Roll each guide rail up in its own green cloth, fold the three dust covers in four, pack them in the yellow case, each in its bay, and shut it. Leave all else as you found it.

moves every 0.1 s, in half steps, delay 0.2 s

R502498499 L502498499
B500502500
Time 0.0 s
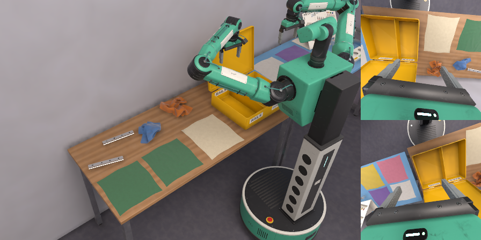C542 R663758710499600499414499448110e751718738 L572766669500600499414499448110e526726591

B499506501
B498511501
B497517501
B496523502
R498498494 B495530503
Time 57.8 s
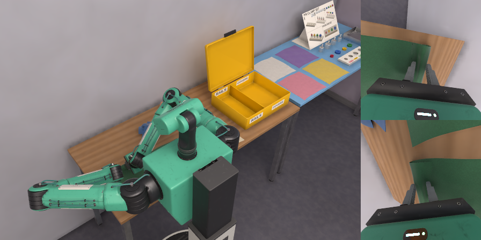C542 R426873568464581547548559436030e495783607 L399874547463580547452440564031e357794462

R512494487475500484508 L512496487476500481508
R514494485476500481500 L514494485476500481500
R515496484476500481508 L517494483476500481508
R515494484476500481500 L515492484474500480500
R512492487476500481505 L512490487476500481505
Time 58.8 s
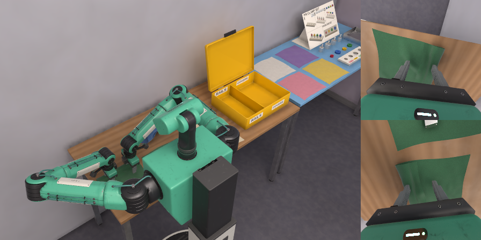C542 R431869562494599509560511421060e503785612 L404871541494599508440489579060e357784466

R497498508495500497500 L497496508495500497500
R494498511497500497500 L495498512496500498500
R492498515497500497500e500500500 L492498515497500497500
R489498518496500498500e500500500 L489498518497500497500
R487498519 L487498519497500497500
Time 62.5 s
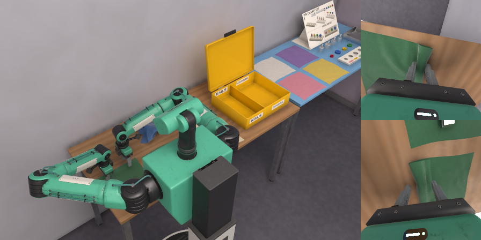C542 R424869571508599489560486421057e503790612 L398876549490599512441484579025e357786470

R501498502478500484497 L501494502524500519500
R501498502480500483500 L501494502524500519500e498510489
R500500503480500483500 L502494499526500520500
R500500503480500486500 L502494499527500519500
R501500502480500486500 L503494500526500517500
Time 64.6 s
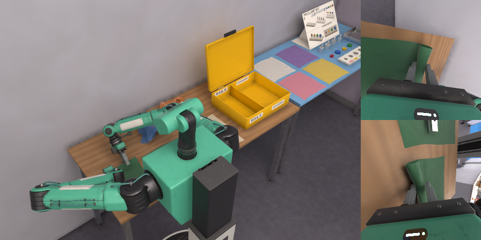C542 R425872570539575447546434440020e493807602 L398873549455566560461425553025e358799463

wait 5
R504498499 L501498502502498499510
L500496503502498499512
L503496497502498499500
R504496499499500498500 L506496492502498499507
L509490489496498495500
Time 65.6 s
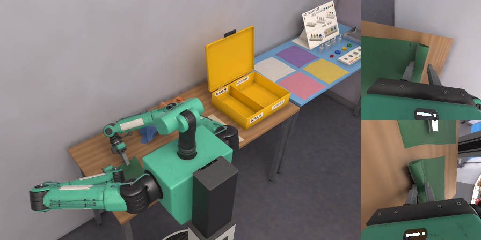C542 R425872570539576448545435439020e494807602 L398872550455565560461424552036e358799462

R502496499501498502500 L511488488491500492503
R503496500511498509500 L509488492484500488500
R503496500520500517500 L506492498478500484503
R501498502524500521500e521468524 L503494500477500483500
R501500502524500521500 L501496502477500483503
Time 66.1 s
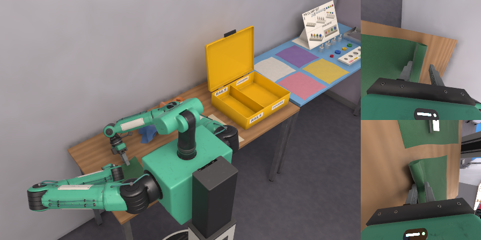C542 R426873570535582455549443434020e496804605 L399870548461576552454435560048e357794461

R501500502524500519500 L500496500477500483500
R501500502524500519500 L501496502477500483503e499466514
R501502502526502520500 L501496502477500483500
R501502502526502520500 L500496503476500481500
R501502502526500520500e507474508 L500496503476502481500
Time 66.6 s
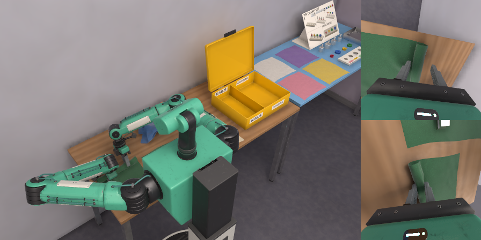C542 R425873570518596476557470424020e501796610 L399869548475591534445458572054e357786464

R500502503526500520500 L500496503477502483500
R501502502526500520500 L498496504477500483500
R503500500524500519500e498474501 L498498504477500483500
R501498502524500519500 L501498504477500483500
R500496500526500520500 L500498503477500483500
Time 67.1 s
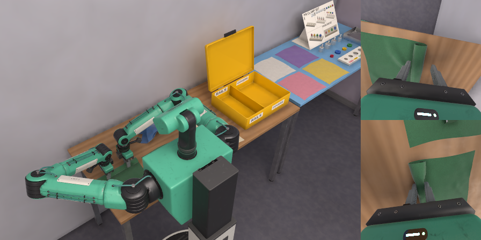C542 R425874571497600503560504420020e502788612 L398869549493599510440488579054e357781468

R500496500526500520500 L500498503477500483500
R501496502526502520500 L500500503477500483500
R503496500524502519500e488482492 L498500504477500483500
R501498502524500519500 L500500503477500483500
R501498502526500520500 L500500503477500483500
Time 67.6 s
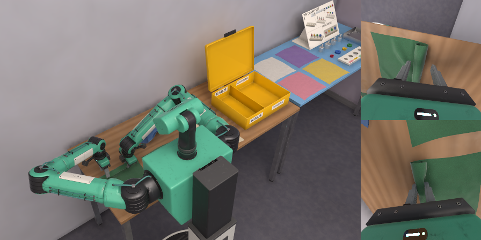C542 R425873571481595525557532424020e500782610 L397869550509599489440514579054e359783475

R503496500526500520500 L500502503477500483500
R501496502526500520500 L501504502477500483500e512514538
R500496500526502520500 L503504500478500484497
R502496499524502519500e473506481 L501502502478500484500
R503496500524500519500 L502502499477500483500
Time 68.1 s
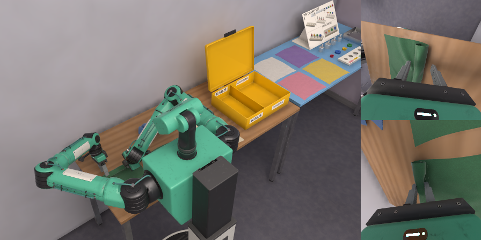C542 R424873571463579549547562437020e495782607 L397870551527590466445543572051e361786484

R500494500526500520500 L504504499477500483500
R502492499524500519500 L504504499478500484495
R503494500515500514500 L505506496486500491500
L506508492496502498494
L508506491
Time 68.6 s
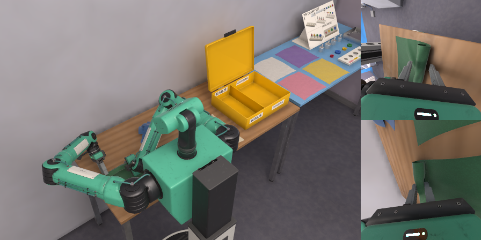C542 R424872572453562563538578451020e489785602 L397872551538579452452561563046e365792492

L509506492501500502490
L505504496
hold
L501498502500500500469
hold
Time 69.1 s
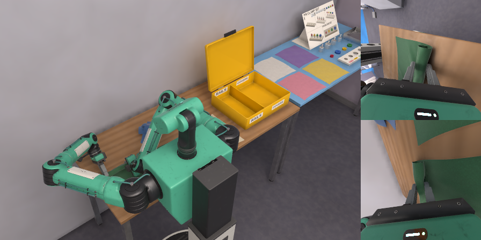C542 R424872572453562563538578451020e489785602 L398873549537579452453561563031e364793491

hold
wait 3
R500494500500502500510 L504498499498500501500
R498492501500504503512
R500490497500502503500
R508492493500500500506
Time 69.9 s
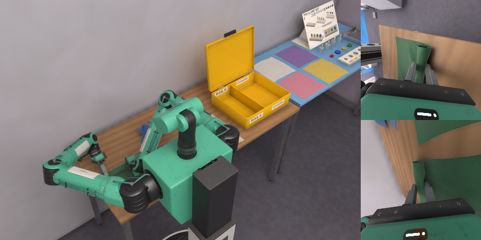C542 R424871572453562563537579451032e489785602 L398874549537579451452561562024e365793492

R509486489495500497500
R511486488489500494505e509484508 L504496499501502502500e501500504
R509488492484500488500e519482513 L503496500512502508500e495490491
R506494498476500481505e526484520 L502498499522500516500
R501494502473500481500 L502500499524500519500
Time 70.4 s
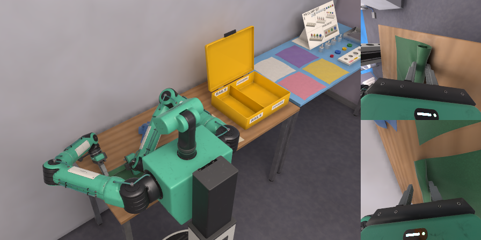C542 R426869569457569558541573445043e491782603 L398874549534582454451557566024e364792490

R501496502473500481504 L501502502524500519500
R501498504473500478500 L501502502526500520500
R501496504473500478503 L501502502527498519500
R500496503473500481500 L500502500527498519500e490484471
R500496503473500481500 L500504500524500519500
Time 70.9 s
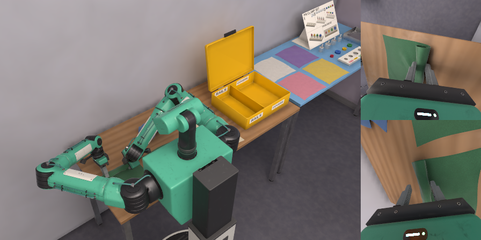C542 R425868570473589538553546429055e498779609 L398874549518596476442530576024e360787481

R500498503473500478500 L501504502526500520500
R498498504473500478500 L501504502526500520500
R498498504473500481500 L500502500526500517500
R500498506473500481500 L500500500527500519500
R500498506474500480500 L500498500526500520500e495498483
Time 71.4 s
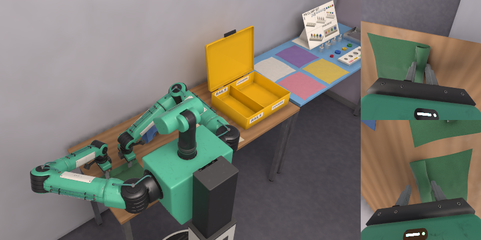C542 R425867571491599512559516421055e502781612 L398875550499600501440499580024e358784474

R498498504474500480500 L501498502526500520500
R498500504472500480500e493526495 L500498503526498520500
R500500503473500481500e496512495 L500498500526498520500e498510486
R500500503474500480500e488534489 L500498500528500520500
R500502503474500480500 L500498500527500519500
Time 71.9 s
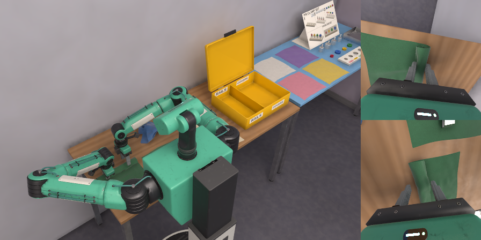C542 R423867572512598484559480422055e502787611 L397874550479594528444465575024e357784468

R501506502474500480500 L500498500524500519500
R501502502474500480497 L500498503526500520500
R503504500474500480500 L501496502526498520500e500530494
R503504500473502478500 L500496500526498520500
R502504499472502480500e471532470 L498494501528500520500
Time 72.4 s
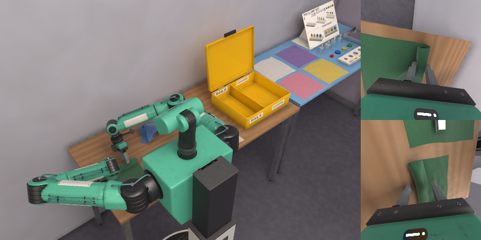C542 R423869573528588462553452430052e497798607 L397874550464580548452440564024e357791465

R503504497476500481493 L500494500524500519500e503528497
R506504495485498489500 L503494500515500511500
R509508492496500498493
R510508494
R510506494502500499490
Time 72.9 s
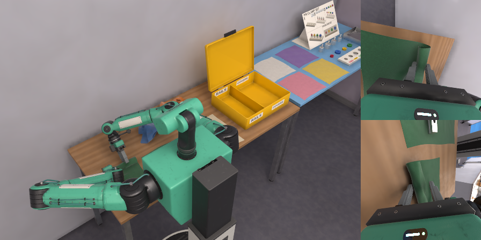C542 R424871572539575447545434440038e492804602 L397873550455566560461425553024e358797464

R505504496
L500494500503498500500
hold
hold
R504498499501500502472 L503496500
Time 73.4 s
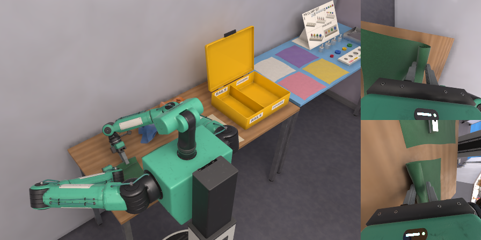C542 R424872571539575447545434439028e492805601 L397873550455566560461425553024e358797464

hold
R502498499
hold
hold
R504498499
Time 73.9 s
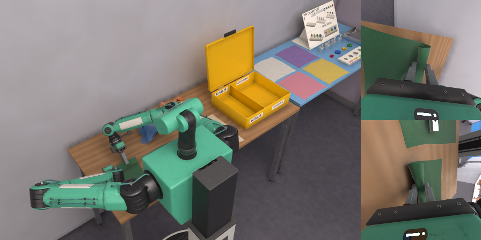C542 R424872571539576448544435439020e492805601 L397873550454566560461425553024e358797464

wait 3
R505498496498498501500 L501494502502498499510
R506498498498496501500 L501492502502498499512
R506498498 L502488499
L506490492500498497506
L509486489496498495500
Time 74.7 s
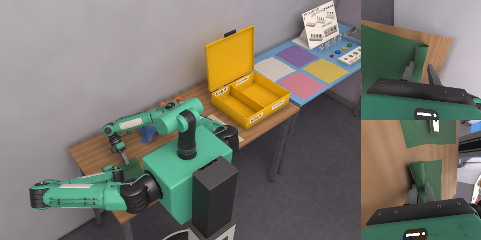C542 R424872571539576448545435440020e493805602 L397872551455566560461425553037e357797464

R504496499500500503500 L511484491491500492503
R503498500509500511500 L509488495485500489500
R501498502520500517500 L506494498480500486503e497468505
R501498502524500519500 L502496499477500483500
R501500502526500520500 L501496502476500481503
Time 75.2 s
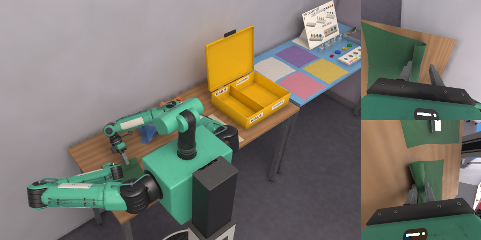C542 R425872571534582454550443435020e495802604 L398869549460576552454435560049e357791463

R501500502526500520500 L501496502476500481500
R501502502526500520500e513472515 L501496502477502483503
R501502502526502520500 L500498503477500483500
R501502502524502519500e508488509 L500496503477500483500e502472517
R501502502523500520500e507474508 L500496503477500483500
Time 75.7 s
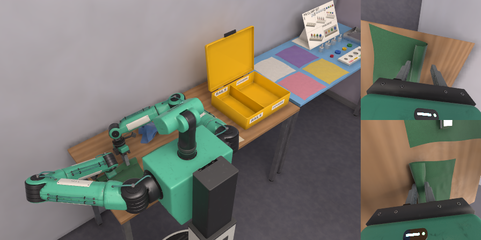C542 R424873571517596477558471424020e500794610 L398869549475591533445459572055e357784465

R501502502524500521500 L500498503477500483500
R501502502526500520500 L500498503477500483500
R500500500524500519500 L500498503477500483500
R501498502526502520500e497472500 L498498504477500483500
R501498502526502520500 L498498504477500483500
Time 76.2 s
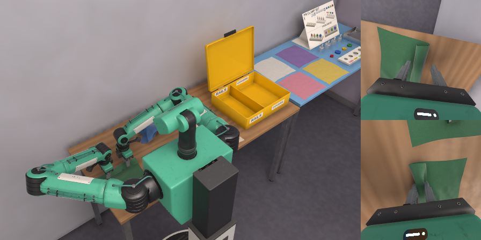C542 R424873572499600500561501421020e502787611 L397869550492599512440486579055e358779470

R501496502526500520500 L500498503477500483500
R501496502526500520500 L500498503477500483500
R501498502526500520500 L500500503477500483500e508504533
R501498502524502519500 L500500503477500483500
R501498502524502519500 L500502503477502483500
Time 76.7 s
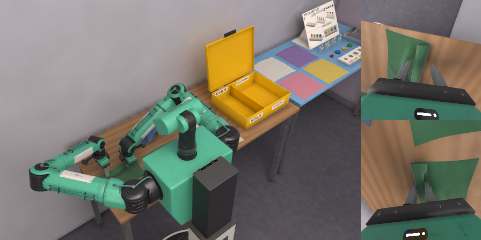C542 R424873572480595525557532425020e500781610 L396869551509599489440514579055e359780477

R503498500526500520500e478494484 L500502503477500483500
R500496500526500520500 L501502502477500483500
R500496500526500520500 L501504502477500483497
R503496500526500520500 L503504500477500483500
R503494500526502520500 L503502500477500483500
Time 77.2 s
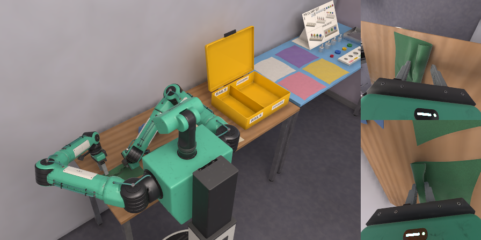C542 R424873572464580547549559436020e495780606 L396870552526591468445541573052e362784486

R500494500526502520500 L502502499477500483500
R500494500523500520500 L503504497480500486495
R502494499513500512500e484508488 L505506496488500492500
L508508493496500498496e505510512
L508506491500500500500e501502504
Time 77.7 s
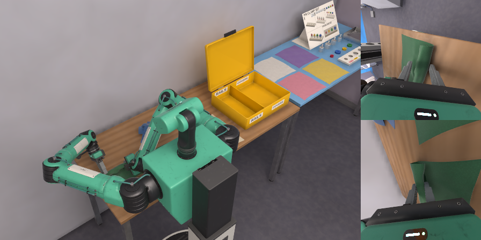C542 R423872573452562562537579451020e489783601 L396871552538579451452562563047e365791493

L509504492500500500489e501502502
L506504495
L504502499
L503500500
hold
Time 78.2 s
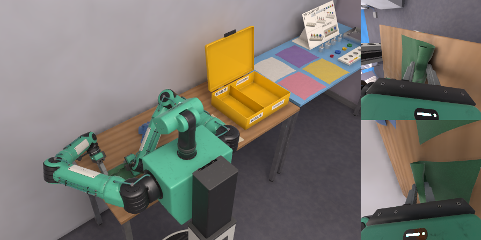C542 R423872573452562562538578451020e489783601 L397873550538579451452562563032e365791493

L502498499500500500468
hold
hold
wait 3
R498496507 L498498507
R493496514 L493498514501502502500
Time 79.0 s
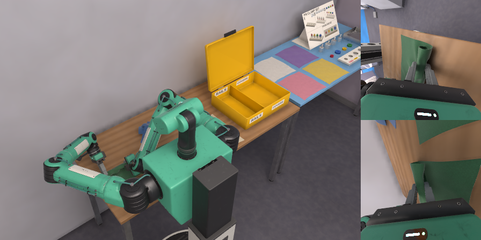C542 R423872572452562562538578451020e489783601 L397873550538578451453562563025e365791493

R492496518500502503500 L492498515
R492496518 L491498514
R490496516501504502500 L491498514
R492494515 L492500512
R495494510 L497500505
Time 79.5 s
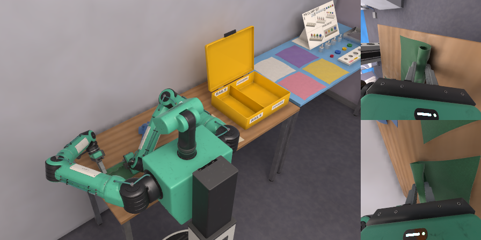C542 R421872576452562562537579451020e490783602 L394873554538579451453562563025e367792496

hold
R503496500 L503498497
hold
R503496500500502503510
R501494502498502504508
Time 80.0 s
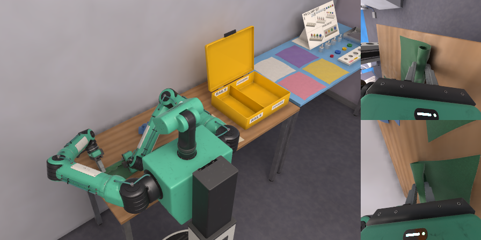C542 R420872578453562563538579451020e490783602 L393873556537579451453561563025e367792497

R502496499497502503503 L502498496498502501500
R503494497 L502498496
R506492495500502500507 L503498497
R508488491497502500500e500488500
R512486487493500495505
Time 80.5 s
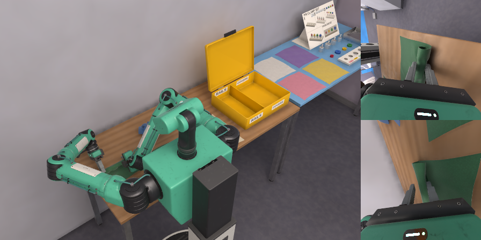C542 R420870578453561563536579450038e490782603 L393873555537579450452562563025e367792497

R509486489485498489500 L503500497508500506500e496488493
R508492493477500483504 L503502497520500514500
R506496498474500480500 L505502496524500519500
R503496497473500478505 L505504496526500520500
R503496500472500480500 L503504497527500519500
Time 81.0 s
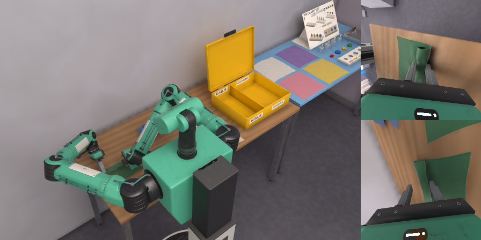C542 R422868575462578550546562437052e494777606 L394874555527589462447546571025e365788492

R503496500472500480503 L503506497527500519500
R504496499474498480500 L503506497526500520500e489484472
R504496499473498481500 L505506496526500520500
R503498500473500481500 L505508496527498519500
R500498500474500480500 L503508497527498519500
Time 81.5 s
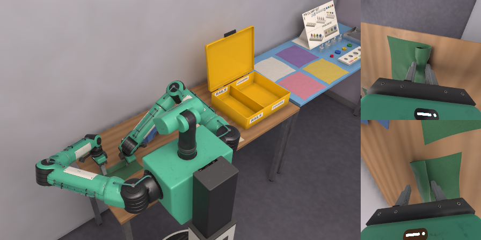C542 R422868575477593529555537425055e500776610 L394874554511598484442519579025e361783482

R500498500473500478500e503514503 L505506496526500520500
R501498502472500480500 L505504496526500520500
R503500500473500481500 L505502496524500519500
R503500500474500480500 L505500496524500519500
R502498499474500480500 L503500495526500520500e497502484
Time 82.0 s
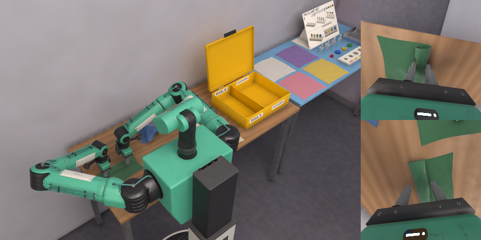C542 R422867575496600503559505420055e502781611 L395875553492599510441488580025e358781474

R502498499473500481500 L503500495527500519500
R503500500472500480500 L505500496527500519500
R503502500473500481500e484530488 L503500497526500520500
R504504499474500480500 L502500496526500520500
R504504499474500480497 L503500497526498520500
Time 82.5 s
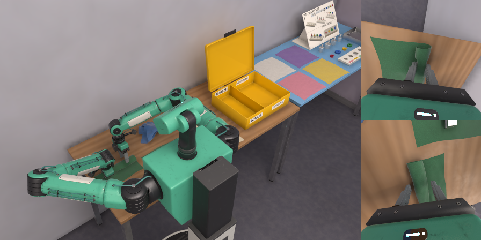C542 R422868575515596477557472423055e500789610 L395874553475591534446458573025e357783469

R505506496473500481500 L505498496526498520500
R505504496473500481500 L505496496526500520500
R506502495474498480500 L503494497526500520500
R506502495474498480493 L503492497526500520500e503530500
R506504492482500486500 L505494496519500513500
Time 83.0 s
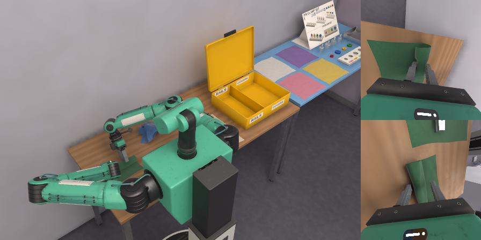C542 R422869575533582453550443435052e494800604 L396873552459573554457432559025e357792466

R509508492495500494493 L504494499
R511508491e496504495 L503496500501500502500
R511508491500500500489e502500499 L503496500501500502500
hold
R503500500
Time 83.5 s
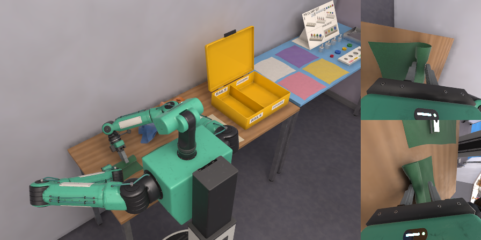C542 R424871572538576447546435440027e492803602 L396873551455566560462425553025e357795465

R501500502500500500473
hold
hold
hold
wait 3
R506498498 L500494503502496499510
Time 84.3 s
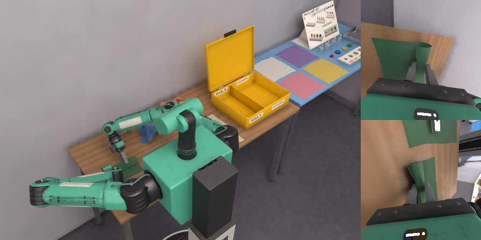C542 R423872573538576447545434439021e492804601 L396873551455566561462425553025e357795465

R507498496500496500500 L501490504503496497512
R507498496500494500500 L503488503503496497500
L506490495500498497506
R503498497 L508486491496500495500
R503498497501500502500 L511484488492500494500
R503498497511500509500 L509486492485500489500
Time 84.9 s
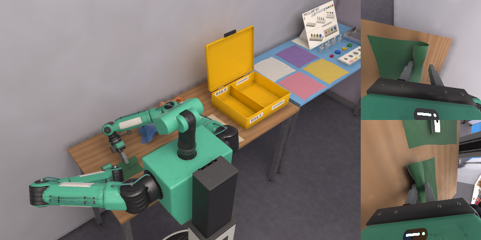C542 R424872572539576448546435440020e491804601 L396871551455567560459425553043e357794465

R506500498519498518500 L506492495478500484506
R506500498524500521500 L505496496477500483500
R504502499526500520500 L506498498477500483503
R503502497526500520500e519468518 L504498499477500483500e499466511
R503504497526500520500 L502496499476500481503
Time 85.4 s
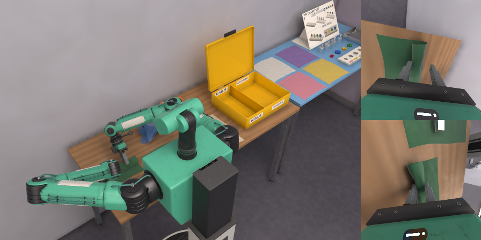C542 R424872572529587461553451431020e497798607 L398869549465581547451441564052e357786464

R504504499526500520500 L502496499476500481500
R504504499524502521500 L504498499477500483500
R503504497524502521500e507468508 L504498499477500483500
R504504499524500519500 L503498500477500483500
R504504499527500519500 L500496500477500483500
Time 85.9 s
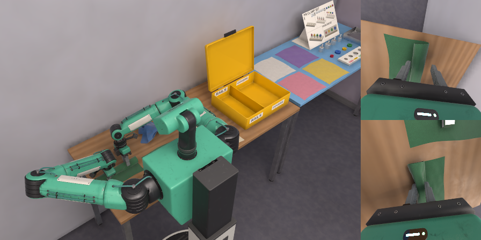C542 R425873571511598483560480422020e501788611 L398869549480594527442466575055e357779468

R504502499526502520500 L502498499477500483500
R503502497526502520500 L503498500477500483500
R503498497526500520500 L501498502477500483500
R504498499526500520500e491474492 L500498500477500483500e504498523
R504498499524500519500 L502500499477500483500
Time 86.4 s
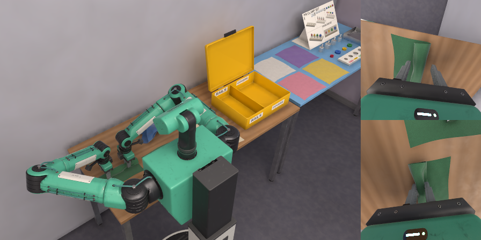C542 R425873570493599509560511421021e501780610 L398869549497600505439494579055e358777472

R505498496524500519500 L503500500477500483500
R503498497526502520500 L503500500477500483500
R503498497526502520500 L503500500477502483500
R504498499526500520500e474496480 L502502499477500483500
R503498497526500520500 L504504499477500483500
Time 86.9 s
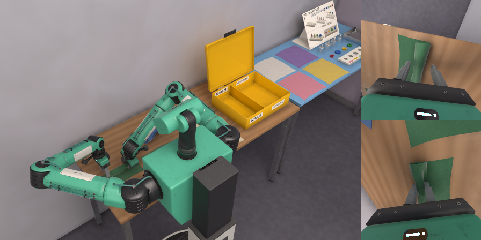C542 R426873570475591532555540427021e497776607 L398869549514598483441522577055e360780479

R503498497526502520500 L506504498477500483497
R503498497526502520500 L505504496477500483500
R503498497526500520500 L505502496477500483500e512520532
R503496497526500520500 L506502495477500483500
R505494496524502519500e469516471 L506504495478500484495
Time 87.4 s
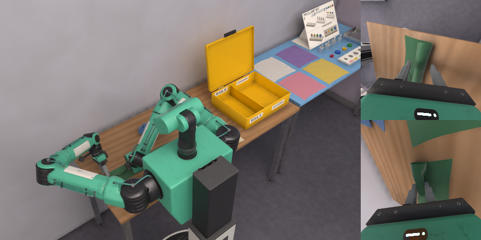C542 R426873569459575552545566440021e490778602 L398870549530588462447548570052e362785487

R503494497516502512500 L506506495488500489500e510516523
L506508492497500497495e504504507
L509506492
L511508491498500501490
R503496500 L505504496
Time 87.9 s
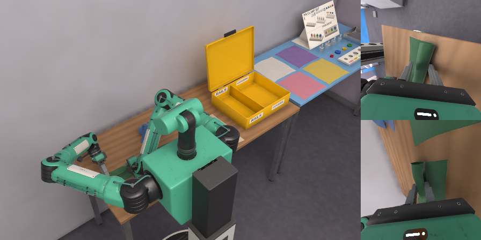C542 R427872568452562563537579451021e485780598 L400872547538579452452561563042e364788491

hold
L501498502
L503498500500500500468
hold
hold
